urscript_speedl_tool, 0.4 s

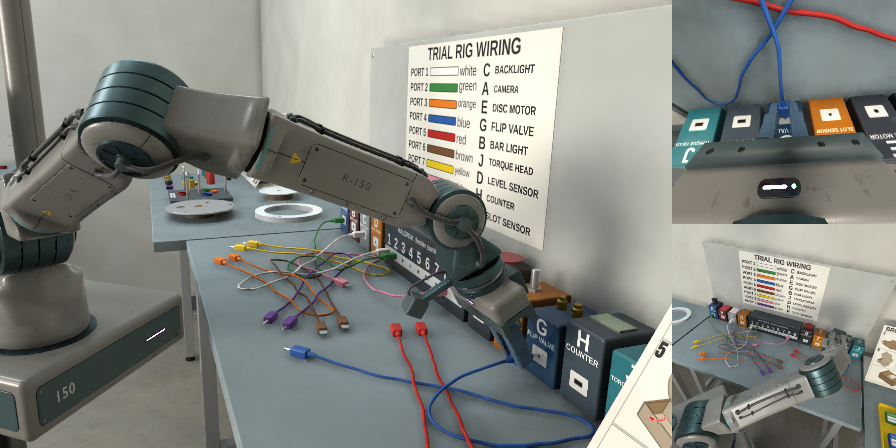R 236 342 691, 47 87 16, -31 -1 95, 15. Base. Camera 1237, 0 24 97, 100 0 0

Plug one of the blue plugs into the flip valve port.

speedl(in_tool([-0.019, 0.000, 0.015, 0.00, 0.00, 0.00]), a=5)
rq_move(255)
set_base([0.000, 0.000, 0.000])
